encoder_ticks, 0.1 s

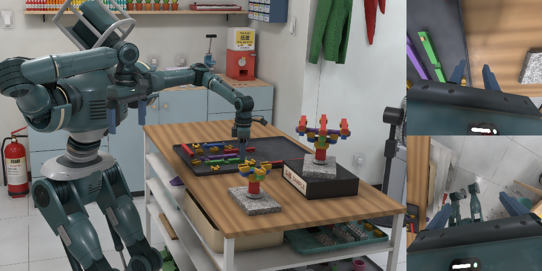R joints 128 45 -99 110 -59 98 -115, 378 -176 1143, 0 0 -100, 0 -100 0, 110. L joints 101 84 -114 104 88 -77 57, 384 454 884, 0 0 -100, 60 -80 0, 40. Torso joints 384. Base. Camera 1396 -1197 1551, -56 77 -29, 80 59 2
3503,2561,918,3297,1376,3162,735,110,3194,3000,752,3228,3048,1173,2694,40,384,0,0,2048

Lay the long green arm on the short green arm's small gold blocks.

3503,2562,918,3298,1376,3162,736,110,3194,3000,752,3228,3048,1173,2694,40,384,36,-18,2120
